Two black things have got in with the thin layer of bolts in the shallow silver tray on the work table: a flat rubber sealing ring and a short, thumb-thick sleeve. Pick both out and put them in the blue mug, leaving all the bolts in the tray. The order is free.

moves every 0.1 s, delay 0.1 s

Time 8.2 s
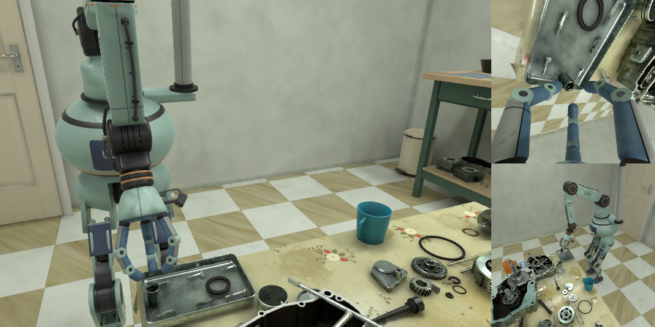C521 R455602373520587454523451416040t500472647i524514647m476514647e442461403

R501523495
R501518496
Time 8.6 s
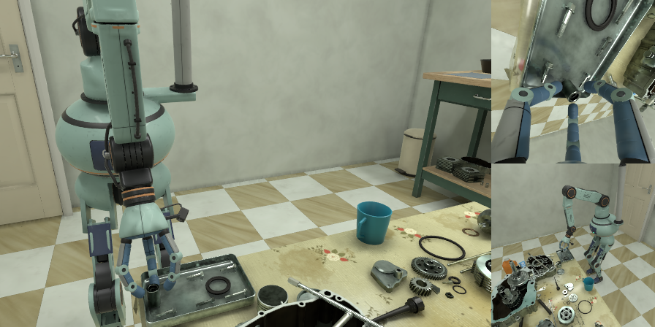C521 R455610371520587454523451416040t500472647i524514647m476514647e443469400

R500501500
hold
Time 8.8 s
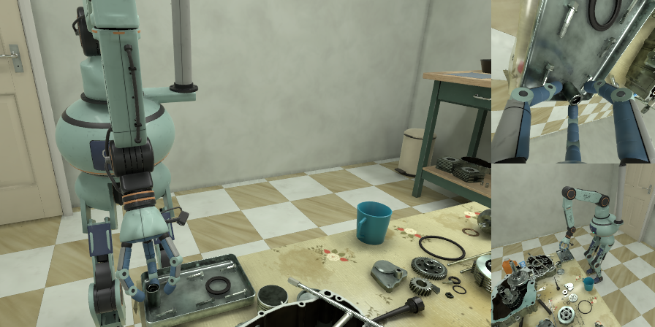C521 R455611371520587454522451416040t500472647i524514647m476514647e443470399

Rt500505500i496498500m504498500
Rt500506500i496497500m505497500
Rt500506500i496497500
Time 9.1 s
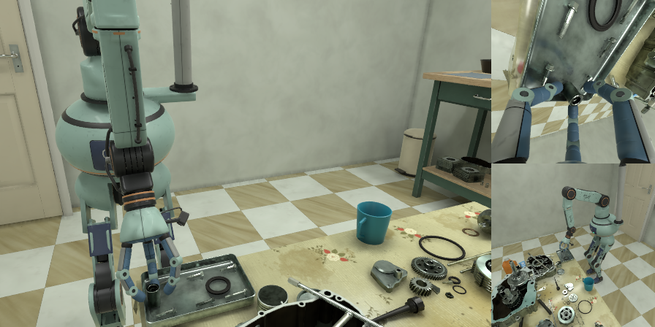C521 R455611371520587454522451416036t500475647i522513647m477513647e443470399

Rt500506500i496497500m505497500
Rt500506500i495498500m505497500
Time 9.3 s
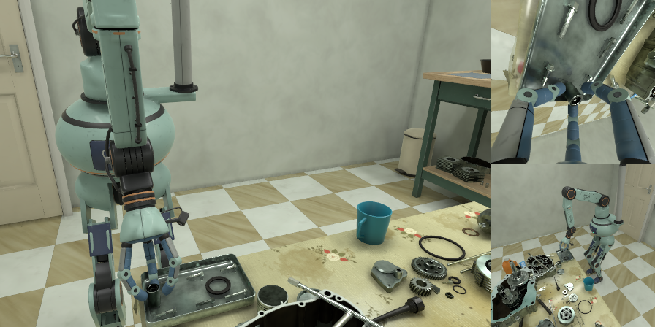C521 R455611371520587454522451416029t500478647i520511647m480512647e443470399

Rt500506500i495498500m505497500
Rt500500499i495498500m500500499
